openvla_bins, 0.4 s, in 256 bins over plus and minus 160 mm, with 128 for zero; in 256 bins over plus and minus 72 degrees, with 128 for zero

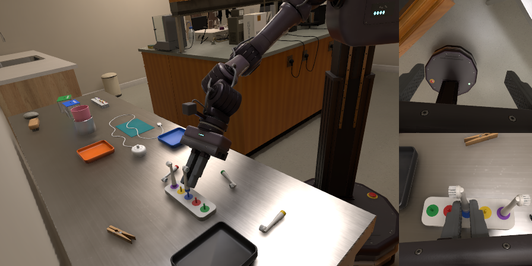R -24 110 603, -39 91 -12, -72 -23 65, 10. L 467 -177 508, 11 89 45, -99 6 14, 110. Camera 417, -11 -89 -45

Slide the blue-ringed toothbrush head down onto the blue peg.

129 135 132 128 128 128 0 128 128 128 128 128 128 255
